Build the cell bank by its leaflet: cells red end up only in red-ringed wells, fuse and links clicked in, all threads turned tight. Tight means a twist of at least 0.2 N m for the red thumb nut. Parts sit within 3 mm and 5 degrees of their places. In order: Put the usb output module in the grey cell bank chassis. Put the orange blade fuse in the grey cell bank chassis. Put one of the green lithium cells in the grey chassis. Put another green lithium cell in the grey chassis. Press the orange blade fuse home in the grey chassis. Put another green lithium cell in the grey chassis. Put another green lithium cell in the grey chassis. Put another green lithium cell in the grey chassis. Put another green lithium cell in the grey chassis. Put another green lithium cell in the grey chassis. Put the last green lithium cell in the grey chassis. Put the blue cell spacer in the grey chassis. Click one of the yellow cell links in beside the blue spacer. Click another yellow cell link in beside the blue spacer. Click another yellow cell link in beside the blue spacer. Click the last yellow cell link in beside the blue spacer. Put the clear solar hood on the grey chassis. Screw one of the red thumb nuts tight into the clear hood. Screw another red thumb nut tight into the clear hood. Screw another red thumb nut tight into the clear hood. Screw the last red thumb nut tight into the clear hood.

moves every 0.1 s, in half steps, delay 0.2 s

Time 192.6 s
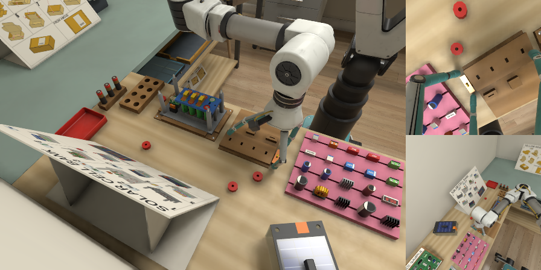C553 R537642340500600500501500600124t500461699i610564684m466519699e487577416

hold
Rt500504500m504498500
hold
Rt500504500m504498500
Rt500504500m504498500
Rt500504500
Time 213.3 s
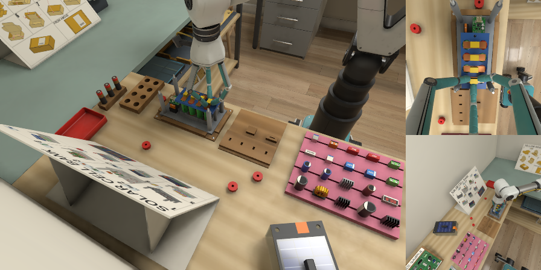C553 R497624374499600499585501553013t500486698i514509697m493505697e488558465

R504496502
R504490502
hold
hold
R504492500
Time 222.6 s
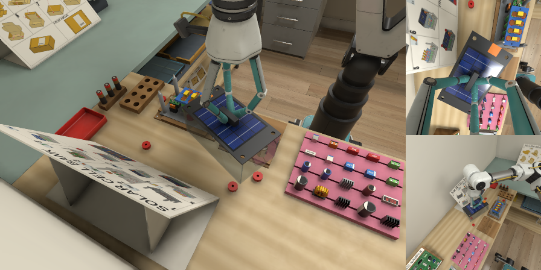C553 R506591334500600499577501564008t500485698i505506696m496506697e490535421

R434492645502464500500e491550634
R434496645502464500500e500554633
R436500643502466500500e508554630
R439506635502470500500
R449512615502480500500
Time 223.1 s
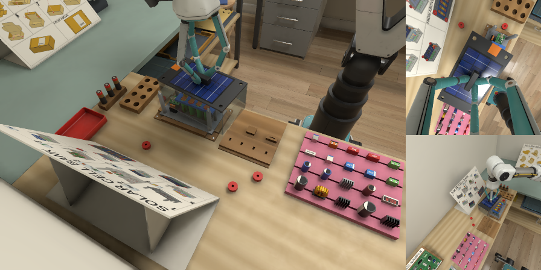C553 R492590363500600499559501581008t500485698i505506696m496506697e487545449

R463518588502488500500
R479514554
hold
hold
hold
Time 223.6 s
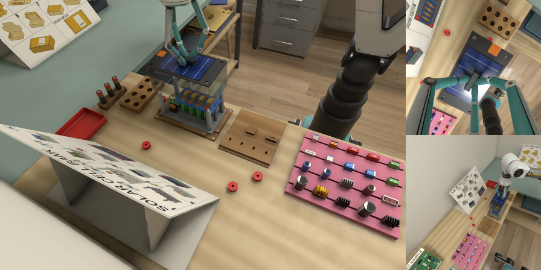C553 R483593382501600499549500587008t500485698i505506696m496506697e489554467

hold
R504508502496500501500
R506520503492500501500
R505528505
R503530504
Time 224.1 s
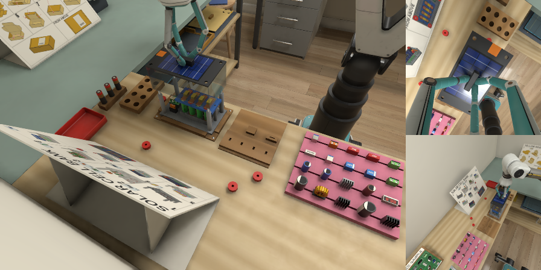C553 R483594383500600499549501587008t500485698i505506696m496506697e490555469

R504528500
R504526500
R504518500
hold
hold
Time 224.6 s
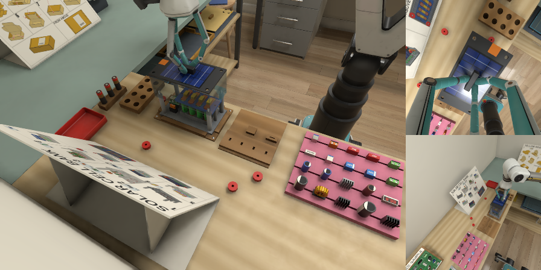C553 R483600383500600496549503587008t500485698i505506696m496506697e491558472

hold
hold
hold
hold
R502494500
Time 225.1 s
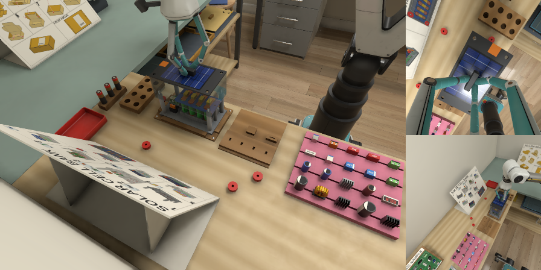C553 R483602384500600496549503587008t500485698i505506696m496506697e491559473

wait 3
R504520500
R504546500
R504568500
R504574500
R504560500
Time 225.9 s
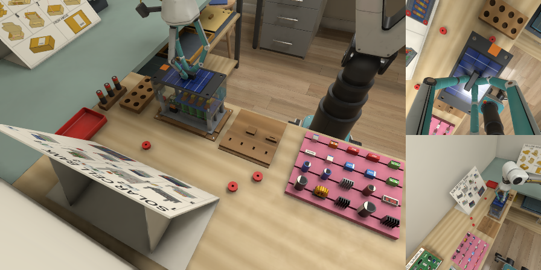C553 R483606383500600497549503587008t500485698i505506696m496506697e491559473

R504544502
R504530502
R504522502
R504514500
hold
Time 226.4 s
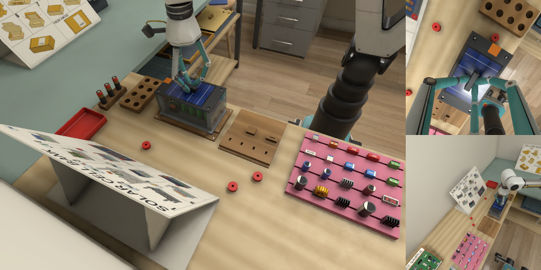C553 R483617383500600497549503587008t500485698i505506696m496506697e492562476

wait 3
Rt500510497i493494497m508493496
Rt500500501i500500501m500500501
Rt500499500i501500500m499500500
R502498500t500499500i501501500m499501500
Rt500499499i502501499m498501499
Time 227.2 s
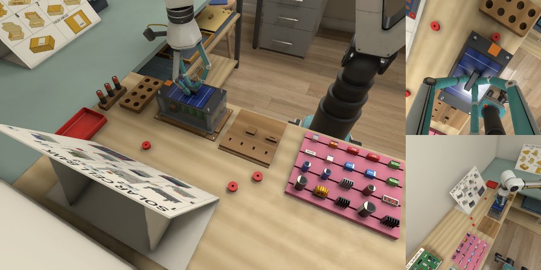C553 R483619383500600496549503587010t500483699i505507697m495507698e492562476

Rt500498500i502501500m498501500
Rt500496500i504501500m496501500
Rt500498500i503501500
Rt500500499
Rt500501500i504501501m495502501
R504492500t500500501i506501502m494502502
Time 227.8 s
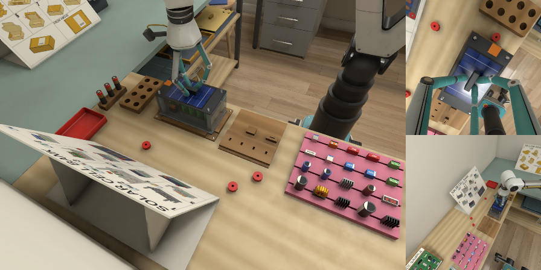C553 R483619383500600496549503587019t500479699i510509697m490509697e492562476

R504486500t500499501i507501502m493501502
R504476500
R502466502t500499500i503501501m497500500
R502464500
R502474500
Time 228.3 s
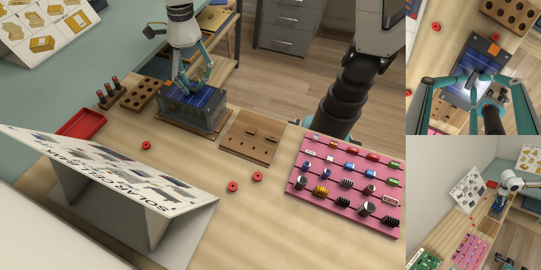C553 R483617383500600496549503587028t500479699i517510699m483510699e492562476

Ri501500500
hold
hold
hold
R487482510500520500500t500505500i496498500m503498500
R467470522500544498500
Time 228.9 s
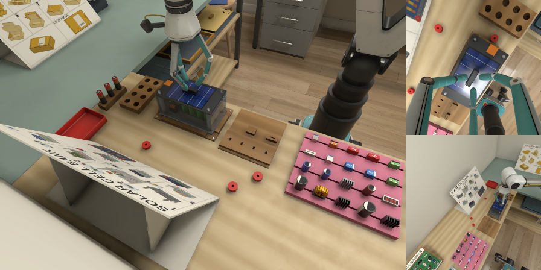C553 R483614383500600496549503587030t500479699i518511699m482511699e492561475

R443470535500576498500t500505500i496498500m503498500
R426480545502602496500t500505500i496497500m503498500
R415498552502620496500t500505500i496497500m503498500
R413514554504628497500t500505500i496498500m503498500
R417532552504630497500t500505500i496498500m503498500
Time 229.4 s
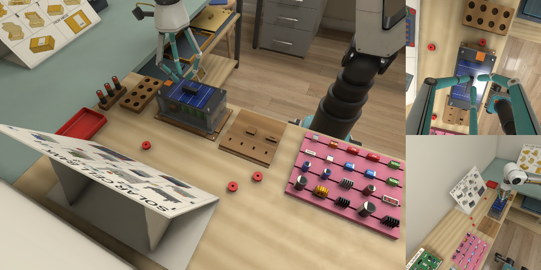C553 R475610388500600496575502566019t500485699i514508699m485508699e493562477

R424548547504628497500t500505500i496498500m503498500e508516517
R439568539504620499500t500505500i496498500m503498500
R454584529504606499500t500505500i496498500m503498500
R473588519502574500500t500504500i496498500m503498500
R489578511i496497500m503498501
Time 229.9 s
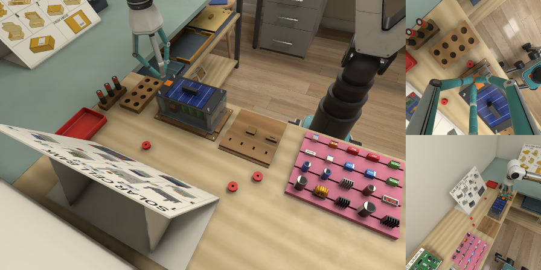C553 R459617398502600499599498484005t500493699i508504699m490505699e494564481

R500552504i496497500m504498501
Rm504498500
R504508500t500503499i497497498m503499499
Rt500507498i492495497m507496497
hold
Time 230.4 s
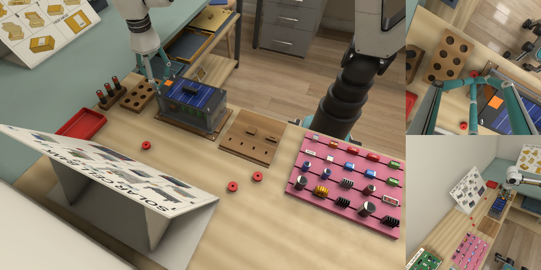C553 R455631400502600499588498453000t500495700i505504701m493504700e495566483

Ri492495497
R504510500
R504534500
R504550502
R502548502
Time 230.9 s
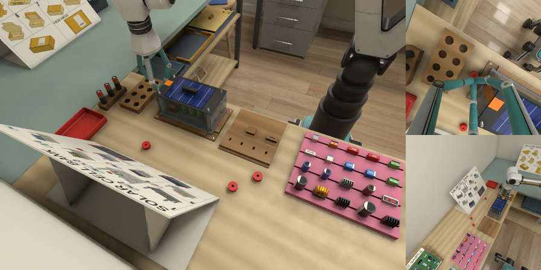C553 R455633400502600499588498453000t500496700i504504701m494503700e495566483

R504534502t500505498i493495497
hold
R504506500
Rt500507497i491494496m508495496
Rt500512495i486491493m514492494
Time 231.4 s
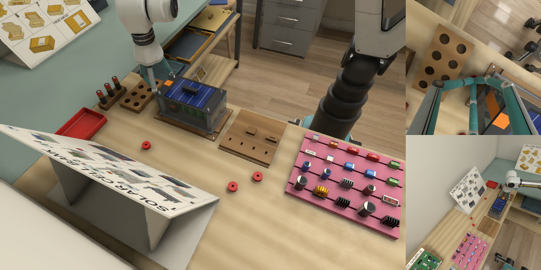C553 R455640400501600499588498453000t500496700i504504700m494503700e496566484

Rt500513495i484490493m515492493
R500502498
R494502487
R485502472
R477502459
R472502450
R470502448
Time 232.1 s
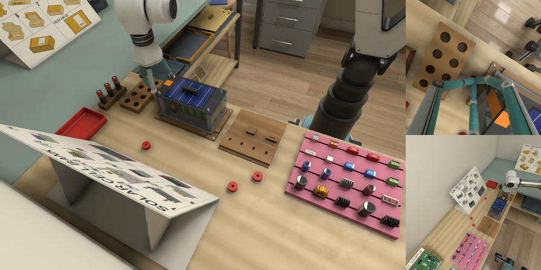C553 R454640398502600499588498453000t500496699i504504700m495503699e495566482

R470502448
R470502446
R470502448
R474502452
R477502459
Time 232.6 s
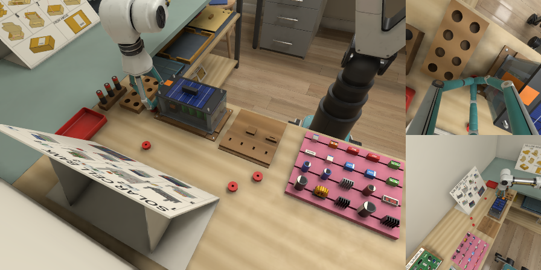C553 R448640389502600499588498453000t500496699i504504700m495503699e490564471

R485502472
hold
hold
hold
R502502498
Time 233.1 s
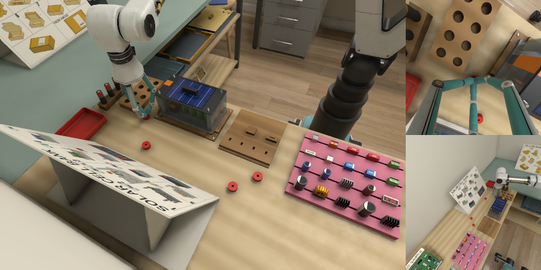C553 R444640381502600499588498453000t500496699i504504700m495503699e487564463

hold
R502500500t500509496i488491494m512493495
R502498500t500497498i499498497m501499497
R504490500t500484500i513506500m489506500
R504480500t500480500i517509500m484509500
